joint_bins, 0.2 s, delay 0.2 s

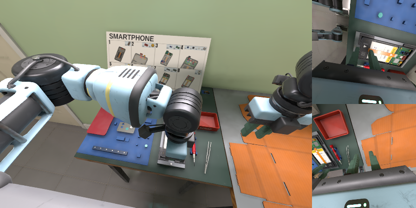R joints 149 55 -111 123 -78 82 66, 436 -242 118, 0 0 -100, -1 -100 0, 30. L joints 122 11 -93 112 89 -86 10, 375 -21 40, -4 0 -100, 100 -2 -4, 28. Torso joints 307. Base. Head 9 49. Camera 222 12 442, 65 10 -75, 15 -99 0

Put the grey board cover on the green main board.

127 128 127 128 127 127 128 69 131 136 126 131 130 130 123 108 130 128 128 128 128 128
